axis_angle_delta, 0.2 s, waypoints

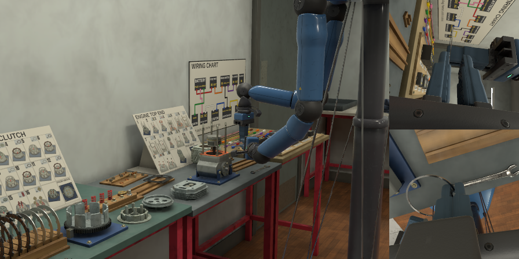R 449 -149 928, 1 0 -100, -26 -97 0, 4. L 417 -70 925, 63 -78 2, -5 -1 100, 15. Base. Camera -329 1968 1349, 43 -89 -17, -90 -44 0

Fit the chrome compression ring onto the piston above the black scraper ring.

right position: 0.0 0.0 0.0; gripper: 0.0
left position: 0.4 -0.7 -0.3; rotation: -0.25 0.95 0.19 2.6
base: 0.0 0.0 0.0
